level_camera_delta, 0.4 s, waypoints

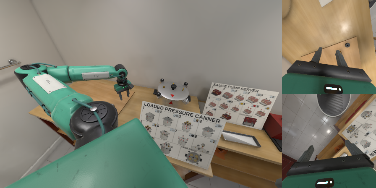R 370 308 -24, 0 100 0, -54 0 84, 110. L -123 480 513, 0 100 0, -82 0 -58, 48. Base. Head 57 41. Camera 1454, 0 66 75, 100 0 0

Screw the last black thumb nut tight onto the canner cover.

R500500500 L400575442500452500500 B500500500 E500500
